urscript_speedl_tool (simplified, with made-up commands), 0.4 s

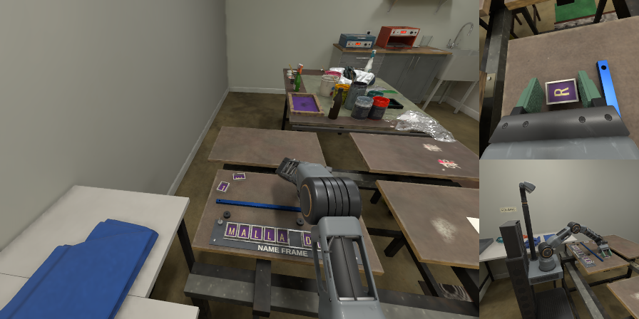R 329 600 559, 80 59 -8, -10 0 -99, 61. Base. Head 9 37. Camera 628, 0 61 79, 100 0 0

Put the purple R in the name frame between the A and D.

speedl(in_tool([0.000, 0.000, 0.000, 0.00, 0.00, 0.00]), a=5)
rq_move(105)
set_base([0.000, 0.000, 0.000])
set_head([0.00, 0.00])
